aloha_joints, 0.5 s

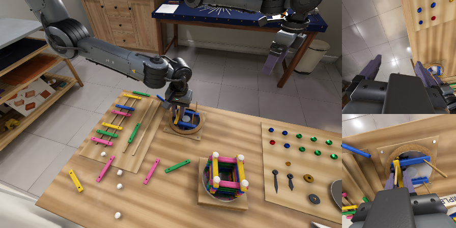R joints 11 1 -31 71 -35 -78 -53, 403 -33 46, 0 0 -100, 89 46 0, 23. L joints 29 1 1 71 3 -100 -5, 594 270 220, 0 0 -100, 0 -100 0, 94. Torso joints 633. Base. Camera 705 -351 556, -48 44 -76, 70 71 -3
[0.511, 0.023, 0.021, 1.236, 0.057, -1.748, -0.086, 1.00, 0.192, 0.016, -0.549, 1.245, -0.603, -1.368, -0.918, 0.25, 0.633, 0.000, 0.000, 0.000]

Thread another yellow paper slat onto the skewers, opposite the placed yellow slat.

[0.512, 0.023, 0.021, 1.236, 0.057, -1.748, -0.086, 1.00, 0.150, -0.017, -0.466, 1.362, -0.669, -1.486, -0.918, 0.25, 0.633, 0.000, 0.000, 0.000]
